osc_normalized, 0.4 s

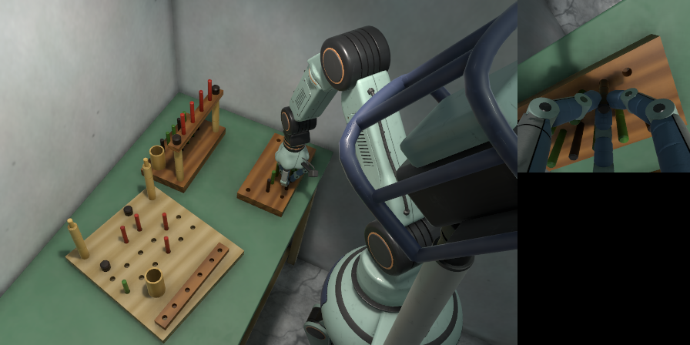R 313 -256 83, -1 0 -100, 85 53 -1, 6, tips 0 -12 146, 10 6 146, -8 4 146. Camera 98 601 1207, 21 -58 -78, -90 -42 7

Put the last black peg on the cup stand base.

[0.000, 0.001, -0.012, 0.001, 0.010, 0.000, 1.00, 0.000, 0.000, 0.000, -0.001, -0.006, 0.000, 0.000, 0.000, 0.000]
